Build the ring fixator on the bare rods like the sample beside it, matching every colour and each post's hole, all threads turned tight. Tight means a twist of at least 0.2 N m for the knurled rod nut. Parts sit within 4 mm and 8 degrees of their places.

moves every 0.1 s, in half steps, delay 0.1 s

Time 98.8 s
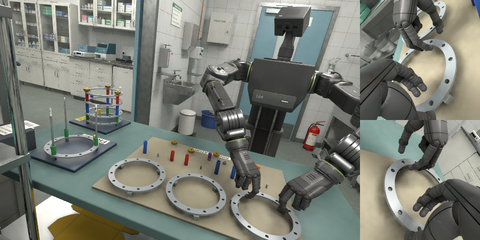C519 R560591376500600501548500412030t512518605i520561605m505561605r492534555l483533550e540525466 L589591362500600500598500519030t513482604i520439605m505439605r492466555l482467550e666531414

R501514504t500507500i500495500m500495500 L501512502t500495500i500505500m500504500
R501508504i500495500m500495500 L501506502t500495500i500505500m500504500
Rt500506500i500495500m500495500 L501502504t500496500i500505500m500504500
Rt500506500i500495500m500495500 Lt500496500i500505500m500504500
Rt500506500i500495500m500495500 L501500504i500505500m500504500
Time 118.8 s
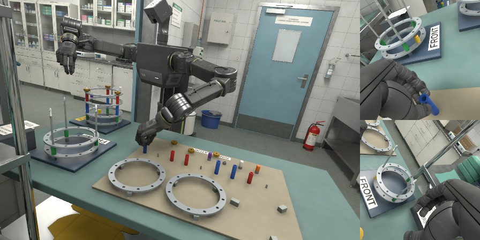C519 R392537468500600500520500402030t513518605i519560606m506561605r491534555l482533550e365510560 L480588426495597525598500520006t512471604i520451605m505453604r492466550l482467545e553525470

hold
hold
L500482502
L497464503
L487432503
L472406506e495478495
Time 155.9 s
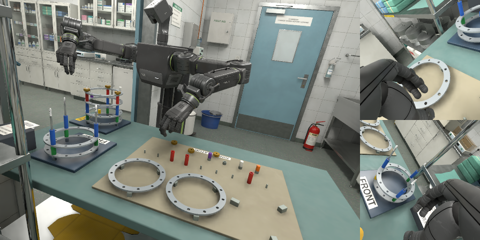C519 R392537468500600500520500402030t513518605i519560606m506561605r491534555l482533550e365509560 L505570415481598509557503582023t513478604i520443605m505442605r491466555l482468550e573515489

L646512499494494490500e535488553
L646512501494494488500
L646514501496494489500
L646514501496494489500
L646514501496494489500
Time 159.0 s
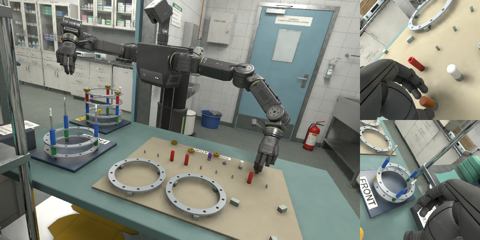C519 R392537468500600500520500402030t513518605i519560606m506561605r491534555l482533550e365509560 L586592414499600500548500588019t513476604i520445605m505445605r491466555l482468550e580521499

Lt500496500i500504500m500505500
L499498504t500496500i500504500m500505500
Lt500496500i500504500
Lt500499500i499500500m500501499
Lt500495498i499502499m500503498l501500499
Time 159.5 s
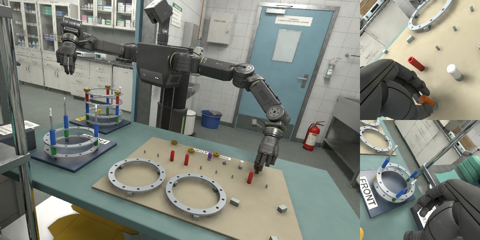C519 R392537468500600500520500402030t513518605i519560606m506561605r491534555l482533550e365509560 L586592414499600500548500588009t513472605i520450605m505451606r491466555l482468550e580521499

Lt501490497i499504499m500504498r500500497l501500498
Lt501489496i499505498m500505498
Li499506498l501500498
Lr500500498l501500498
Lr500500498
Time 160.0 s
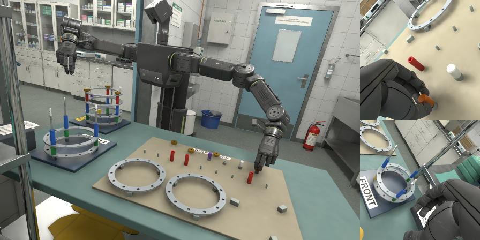C519 R392537468500600500520500402030t513518605i519560606m506561605r491534555l482533550e365509560 L586592414499600500548500588006t513470603i520450605m505452604r492466552l483467547e580521499

Lr500500498l500500498
hold
Lr500500498l500500498
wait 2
L500482502r500499498l500499499
L495464503500502500500
L476438507500506500500
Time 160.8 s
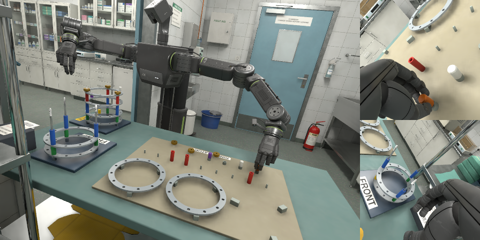C519 R392537467500600500520500402030t513518605i519560606m506561605r491534555l482533550e365509560 L586590414499600500548500588006t513470603i520450605m505452604r492465548l482467544e580520499

L451420509500510500500
L417424514500516500500
L387440517500522500500
L368454519500526500500
L362462519500528500500
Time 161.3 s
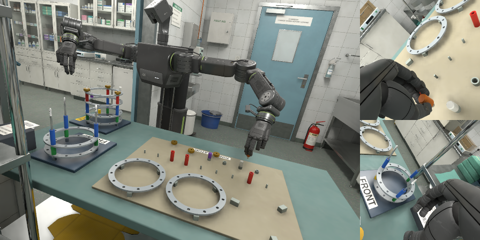C519 R392537468500600500520500402030t513518605i519560606m506561605r491534555l482533550e365509560 L569578416500600500558500582006t513470603i520450605m505452604r492465548l482466544e582514505

L358466520500528500500
L357468522500528500500
L357468522500528502500
L357466522500528502500
L358466520500528502500t500491497m500504499r500499499l500499499
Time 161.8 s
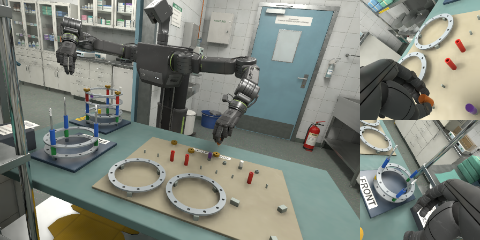C519 R392537468500600500520500402030t513518605i519560606m506561605r491534555l482533550e365509560 L541571419501600500572500569006t513470603i520450605m505452604r492465548l482466544e581511503

L358466520500528502500
L360468521500528502500
L360468521500528502500
L360466521500528502500
L360466521500528500500
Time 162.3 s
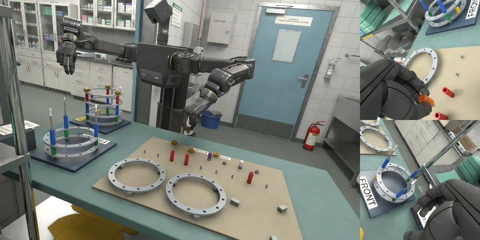C519 R392537468500600500520500402030t513518605i519560606m506561605r491534555l482533550e365509560 L513565422500600500584500554006t513470603i520450605m505452605r492464547l482465543e576513493

L360466521500528500500
L358466520500528500500
L360466521500528502500
L360466521500528502500
L360466521500528502500e415520425
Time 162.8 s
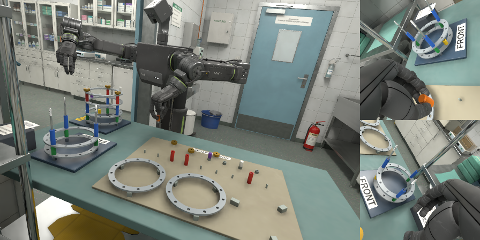C519 R392537467500600500520500402030t513518605i519560606m506561605r491534555l482533550e365509560 L487559425500600500592500538006t513470603i520450605m505452605r492464547l482465543e568517482

Re501506496 L359468523500528500500e407514425
L357472522500528500500
L357478522500528502500
L358490520500528502500
L358504520498530501500
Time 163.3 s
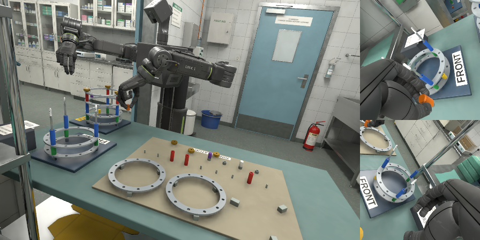C519 R391537467500600500520500402030t513518605i519560606m506561605r491534555l482533550e365509560 L459554429500600501598500519006t513470603i520450605m505452605r492464547l482465543e549520467

L360524521498530501500
L364538522498528501500
L368554521500528500500e376522477
L374564520500528500500
L379570519498528501500
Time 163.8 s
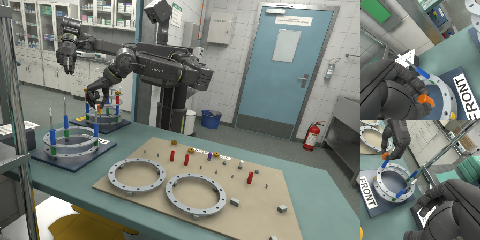C519 R392537468500600500520500402030t513518605i519560606m506561605r491534555l482533550e365509560 L428562433500600501600500497006t513470603i520450605m505452605r492464547l482465543e519525458

L389572517498524501500
L419566514498518501500
L451556509
L478538505
hold
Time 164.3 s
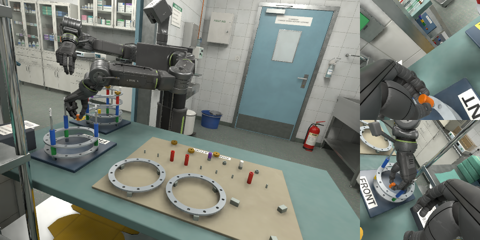C519 R391537468500600500520500402030t513518605i519560606m506561605r491534555l482533550e365509560 L413574435500600500599500485006t513470603i520450605m505452605r492464547l482465543e504530459

hold
hold
hold
hold
L505504505502502511500
L509510504504502519500
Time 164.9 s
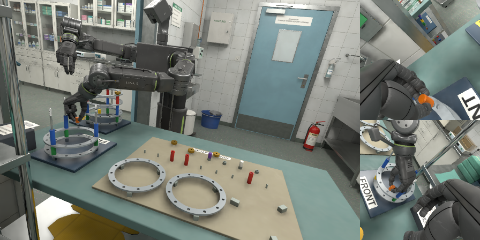C519 R392537468500600500520500402030t513518605i519560606m506561605r491534555l482533550e365509560 L412575435499600500599501485006t513470603i520450605m505452605r492464547l482465543e503531459

L509512504504500519500
L508510502
L503508503501500504500
L501510502t501492498i499506498l500499500
L499512504
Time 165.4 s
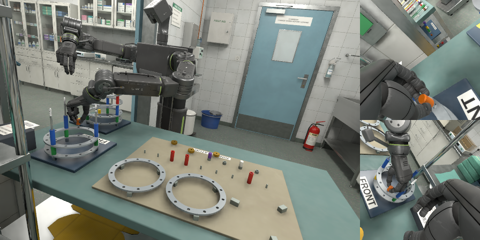C519 R392537468500600500520500402030t513518605i519560606m506561605r491534555l482533550e365509560 L413577435490599502598510485006t513470603i520450605m505452605r492464547l482465543e507535460

L499512504
L500510502
L501508502
hold
hold
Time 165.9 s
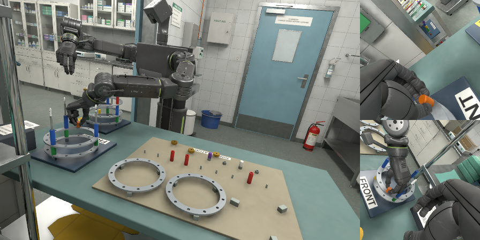C519 R391537468500600500520500402030t513518605i519560606m506561605r491534555l482533550e365509560 L413580435490600502598510485006t513470604i520450605m505453605r492464547l482465543e507536460

hold
hold
hold
L501500502
L501502502
hold
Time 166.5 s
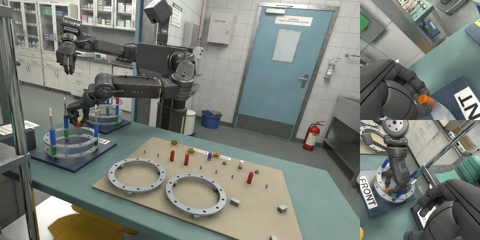C519 R391537468500600500520500402030t513518605i519560606m506561605r491534555l482533550e365509560 L413580435490600502598510485006t513470604i520450605m505453605r492464547l482465543e507536460

hold
hold
Lt500496499i500502499m500501499
Lt500501500i500499500m500499500
Li500499500m500499500
Lt500502500i500499500m500498500
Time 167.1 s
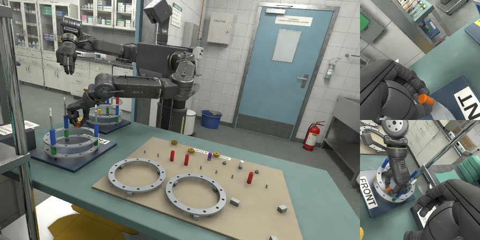C519 R391537468500600500520500402030t513518605i519560606m506561605r491534555l482533550e365509560 L413581435490600502598510485008t513471604i520449605m505451605r492464547l482465543e507536460

Lt500502500i500498500m500498500
Lt500504500i500496500m500496500
Lt500505500i500494500m500493500r500500503l501502502
Lt500505500i500497500r500501503l500501502
Lr500502506l500502505
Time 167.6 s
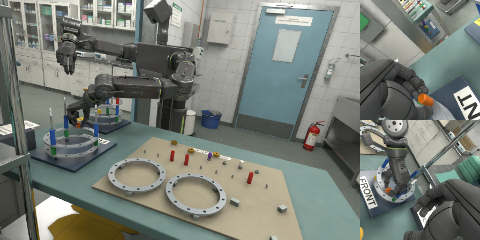C519 R391537468500600500520500402030t513518605i519560606m506561605r491534555l482533550e365509560 L413581435490600502598510485019t512476604i520443605m505445605r492465548l482466544e507536460

Lr500501504l500501503
Lr500500503
Lt500502500i500498500m500498500r500500502l500500501
R492500498 L501488502t500504500i500496500m500496500
R479502493 L501474502r500500502l500500501
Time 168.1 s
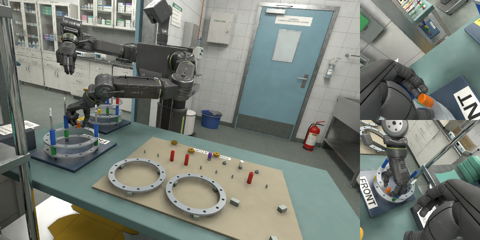C519 R391537467500600500520500402030t513518605i519560606m506561605r491534555l482533550e365509560 L413580435490600502598510485026t512480604i520441605m505441605r492466554l482467548e507536460

R453510481500498500500 L500446502l501500502
R426518466500496500500 L499418504e498458491
R404526455500494500500 L491394504
R392530450500494502500 L481380504500498498500
R405530458498494501500 L458382503499496494500
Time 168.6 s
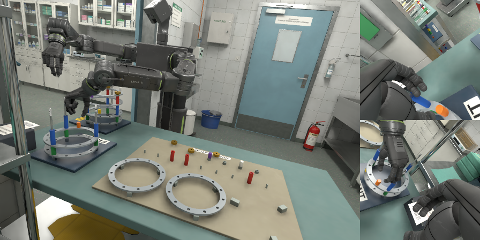C519 R379540461501600501522500402030t513518605i519560606m506561605r491534555l482533550e367511557 L413567435490600502598510485030t512482604i520439605m505439605r492466555l482467550e507531459

R427526469 L433390505498492489500
R457518484 L414406507497490487500
R477510495 L404420508497490487500
L414442507496492489500
L433462507497494493500
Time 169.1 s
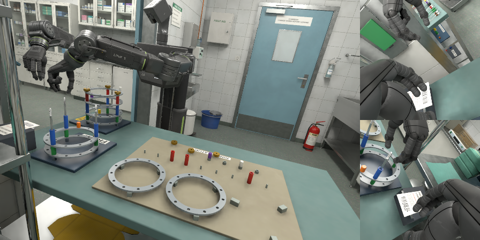C519 R367544456500600500524500403030t513518605i519560606m506561605r491534555l482533550e372514550 L396547435498600501600502490030t512482604i520439605m505439605r492466555l482467550e486517462

L460480505
L481492504499498498500
hold
hold
hold
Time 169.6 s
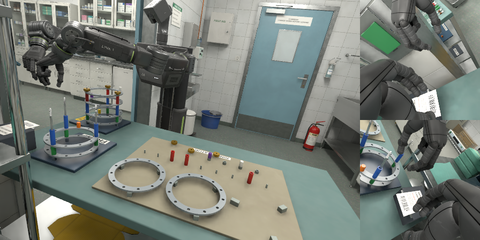C519 R367544456500600499524499403030t513518605i519560606m506561605r491534555l482533550e372514550 L391544435501600500600499492030t512482604i520439605m505439605r492466555l482467550e479514465

hold
hold
hold
R504498501
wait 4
B499504501
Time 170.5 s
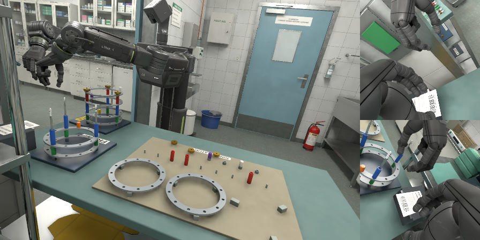C519 R367544455500600499524499403030t513518605i519560606m506561605r491534555l482533550e372514550 L391545435501600500600499492030t512482604i520439605m505439605r492466555l482467550e479514465

B496514505
B492527509
B488539513
L517496496 B486549516
B484556519
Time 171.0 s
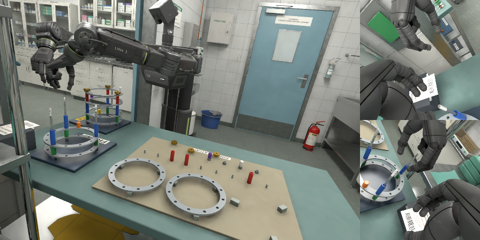C519 R387544445500600499528499404030t513518605i519560606m506561605r491534555l482533550e389514539 L412544426501600500600499496030t512482604i520439605m505439605r492466555l482467550e499514458

B482559520
B482559520
B483556519
B485550517
B487542514
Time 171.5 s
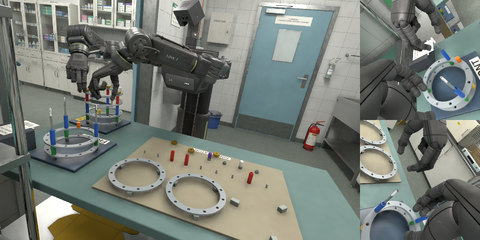C519 R428544426500600500534500406030t513518605i519560606m506561605r491534555l482533550e422514521 L454544409500600500600500503030t512482604i520439605m505439605r492466555l482467550e537514449

B491532511
B495520507
B498509503
B498508503
B497517506
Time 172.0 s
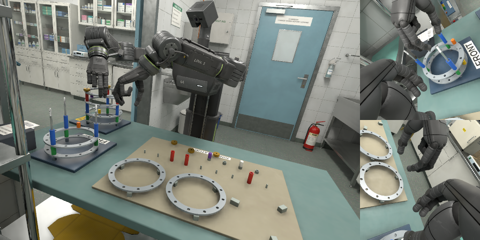C519 R441544421500600499537499407030t513518605i519560606m506561605r491534555l482533550e434514515 L467545404501600500600499506030t512482604i520439605m505439605r492466555l482467550e550514446

B496531510
B494542513
B492551516
B491557518
B491560519
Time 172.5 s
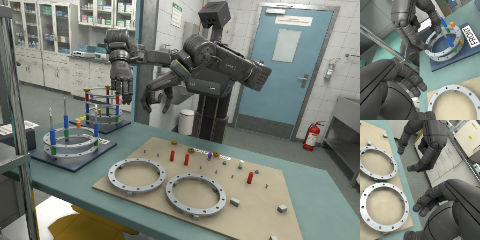C519 R467544409500600500541500409030t513518605i519560606m506561605r491534555l482533550e452514505 L495544393500600500599499510030t512482604i520439605m505439605r492466555l482467550e572514439

B491559519
B491556519
B492551517
B493543514
B495533511
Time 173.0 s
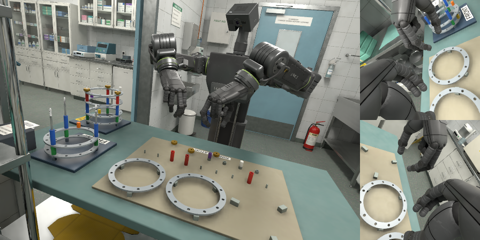C519 R506544393500600500547500412030t513518605i519560606m506561605r491534555l482533550e485514487 L535544379500600500599500517030t512482604i520439605m505439605r492466555l482467550e609514431

B497522507
B498510503
hold
hold
hold
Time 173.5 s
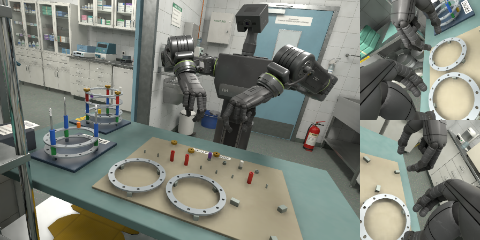C519 R515544390500600499549499413030t513518605i519560606m506561605r491534555l482533550e496514483 L544544377501600500598499519030t512482604i520439605m505439605r492466555l482467550e621514429

hold
hold
hold
hold
hold
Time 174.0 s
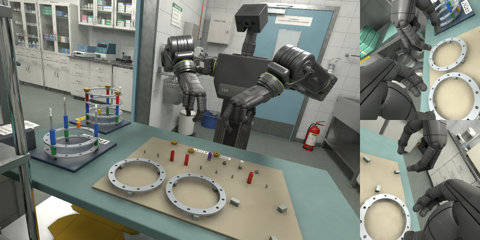C519 R516544390500600500549500413030t513518605i519560606m506561605r491534555l482533550e496514482 L545544377501600500598499519030t512482604i520439605m505439605r492466555l482467550e621514429

R499510504 L501508504
R501524504 L501524504
R501554504 L501552502
R501580504 L501580502
R499604504 L499602504
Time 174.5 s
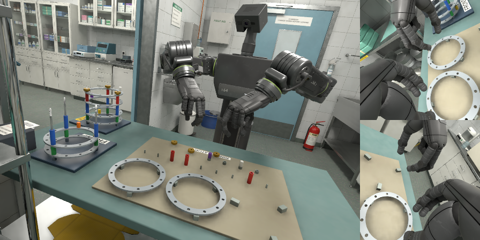C519 R516551390500600499549499413030t513518605i519560606m506561605r491534555l482533550e495518483 L545551377501600500598499519030t512482604i520439605m505439605r492466555l482467550e622518428

R499618504 L499618504
R499624504 L499622504
R499624504 L501622504500498502500
R501614504e519552496 L501612504e490550508
R501598504 L501598504e485544511
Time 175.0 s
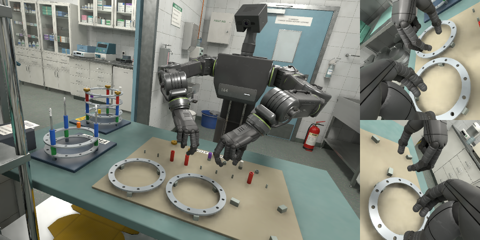C519 R516575390500600500549500413030t513518605i519560606m506561605r491534555l482533550e496530484 L544575377500600501598500519030t512482604i520439605m505439605r492466555l482467550e622530429

R501576504 L501576504
R501556504 L501556504
R501534504 L501532504
hold
hold
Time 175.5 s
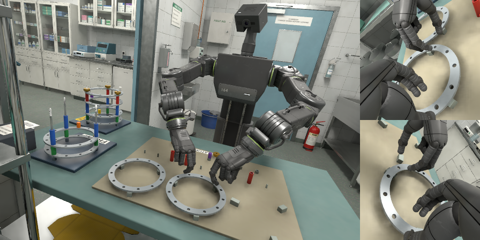C519 R516587390500600500549499413030t513518605i519560606m506561605r491534555l482533550e498535484 L544586377500600500598500519030t512482604i520439605m505439605r492466555l482467550e621535431

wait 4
L503498503
hold
hold
hold
R503508503502500500500 L501508502
R503520503 L503518503
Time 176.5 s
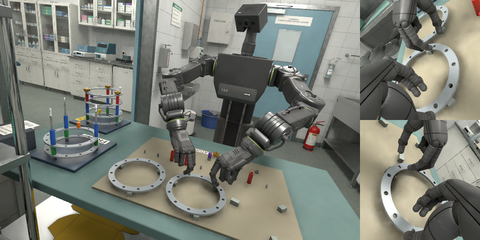C519 R516587390500600499549499413030t513518605i519560606m506561605r491534555l482533550e498535483 L544587377500600500598500519030t512482604i520439605m505439605r492466555l482467550e621536431

R503528503 L501528502
R503532505 L501532502
R503528505 L501528502498500500500
R501522504t500504500i500495500m500497500 L501520504t500498500i500502500m500502500
R501514504t500506500i500493500m500495500 L501514504t500495500i500504500m500504500
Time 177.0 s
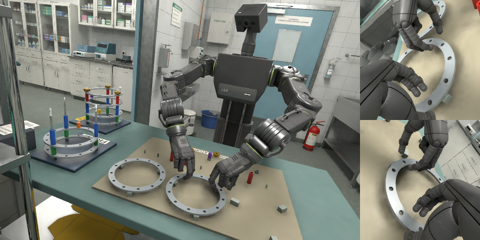C519 R516593390500600501549500413030t513518605i519560606m506561605r491534555l482533550e501538483 L544592376500600500598500519030t512482604i520439605m505439605r492466555l482467550e619538432

Rt500506500i500493500m500495500 Lm500504500
Rt500505500i500493500m500495500 Lt500496500i500504500m500504500
R501500504t500505500i500493500m500495500 Lt500497500i500504500m500504500
Rt500500499i500498499m500495500 Lt500497500i500504500m500504500
Rm500495500 Lt500497500i500504500m500505500
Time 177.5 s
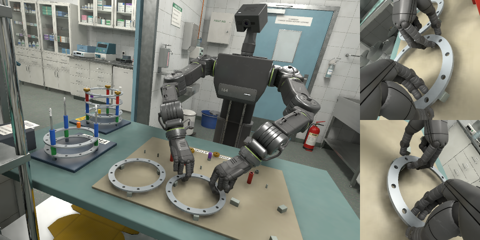C519 R516594390500600500549500413015t513524605i520552607m506553605r491534555l482533550e501539483 L544594376500600500598500519018t512476604i520446605m505445605r492466555l482467550e618539432

Rm500494500 Lt500497500i500504500m500499500
Rt500508499i500493499m499498499 Lt500501500i500504500m500499500
Rt501514497i499491498m499497497r500500498l500500498 Lt500497499i499501500m500503499
Rt501519495i499490497m499495496 Lt501491497i499503498m499507498r500500498l500500499
Rt501517495m500494497r500500498l501500498 Lt501489497i499504498l500500498
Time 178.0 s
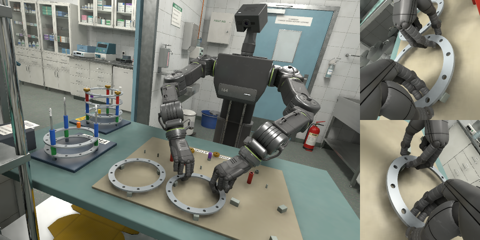C519 R516594390500600500549500413013t513525605i520550606m505551605r491534554l482533549e501539483 L544594376500600500598500519015t513475604i520448606m506446605r492466555l482467550e618539432

Ri498490496r500500498l501501498 Lr500500497
R501492504i497489496r500500498 L503492503l500500498
R501482504498500501500r500500498l500500498 L503482505498500501500i499504499m500506498r500500498l501500498
R501464504495500503500 L503464505495500503500r500500498
R501444504491500504500r500500498l500500498 L503444505491500504500i499505499r500500498l500500498
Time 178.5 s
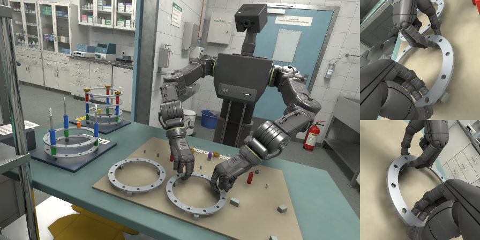C519 R516592390499600500549500413013t513525605i520551606m506551605r492534551l482533546e500538483 L544592376500600499598501519014t513474604i520448605m505447606r492466552l483467546e620538432

R504424507489500504500 L503426505491502504500t501490497r499500498
R504412507489502504500 L505414505491502504500t501489497m500507497r499500498l500500498e530462486
R509404506491504504500r500501498l500501499 L508404502493504504500i499506498m500508497r500500498l500499498
R513396505493506503500e479448501 L510396500495506503500t501488497r500499498
R515392506498508501500e486442499 L511390496495508503500t501487496
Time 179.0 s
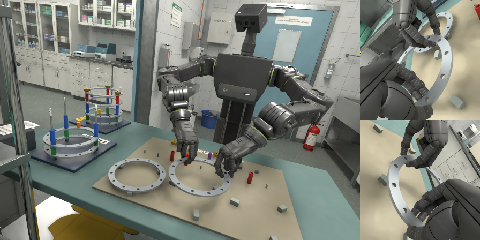C519 R517575390496600493547495412013t512525605i520551606m506551605r492535548l482534544e493531486 L545575376497600493598504517013t513474604i519449605m506447606r492466548l482466544e627531429

R519388505500510502500e495440497 L513386495498510501500l500499499
R521386505500512500500e499438494 L515386495500512500500r500499499
R526386504500512500500t502516495r500501499l500501499 L520386494500512500500
R540396503500512500500 L533396491500512500500
R562408500500512500500 L554408488500514500500
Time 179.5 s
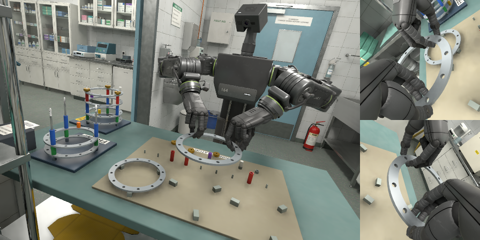C519 R521553390496600493540496408013t512525605i520551606m506551605r492536547l482535543e492519485 L549553374496600492599505510013t512473604i519449605m506447606r492465547l482465543e628521428

R585432495500512500500 L577432485500514500500
R605458491500512500500 L597458481500512500500
R615482490498510500500 L607482482500510500500e558494499
R619496491498510500500 L611496481500510500500e564494500
R619502491498508500500 L611502481500510500500e561492502
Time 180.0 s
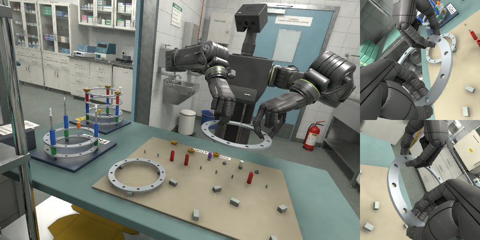C519 R539545388495600494533496406013t512525605i520550606m506551605r492536547l482535543e499513481 L564545371495600492600505502013t512473604i519449605m506447606r492465547l482465543e635518427

R619504491500508500500 L611506483500510500500
R615504490498508500500 L608504484500508500500
R611504491498508500500 L604506485500508500500
R596504493498508500500 L589504488500506500500
R573502496 L568502491500506498500
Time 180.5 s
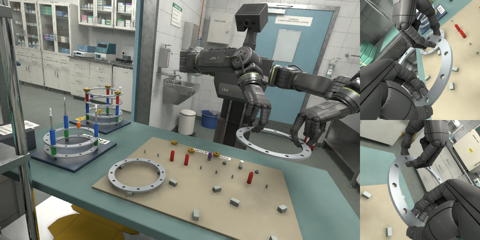C519 R564546386495600494527495404013t512525605i520550606m506551605r492536547l482535543e517512473 L588546366494600493600506495013t512473604i519449605m506447606r492465547l482465543e650518429

R545502500 L542502495
R522500503e523504497 Le506468501
Re513494497
L501496504500500500500
L501496504
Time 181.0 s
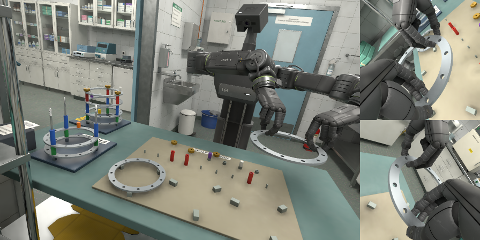C519 R570547385495600494526495403013t512525605i520550606m506551605r492536547l482535543e522512472 L594547365495600493600505493013t512473604i519449605m506447606r492465547l482465543e652515429

hold
hold
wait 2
R497498503 L497498505
R497498503 Lt501488496m499508496r500499500
R497498503
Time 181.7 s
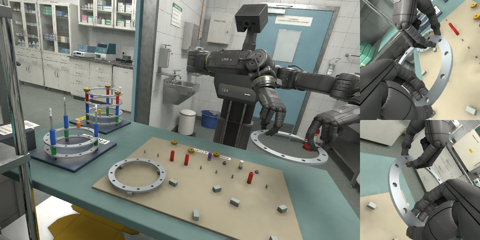C519 R570547385495600493526495403013t512525605i520550606m506551605r492536547l482535543e522511472 L594546365495600493600505493013t512473604i519449605m506447606r492465547l482465543e652514429

hold
hold
B500497499
Rt503516495i499490497 B502488496
B504475492
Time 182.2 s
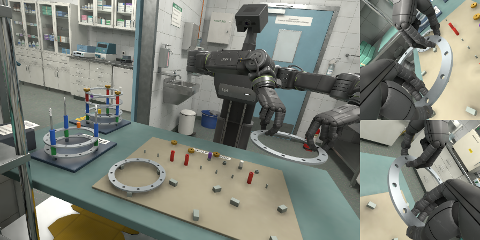C519 R569547385494600493525495403013t512525605i520550606m506551605r492536547l482535543e519511473 L593547365494600493600505493013t512474604i519449605m505448605r492464547l482465543e649514430

B505462488
B506451484
B508443482
B508439481
B508439480
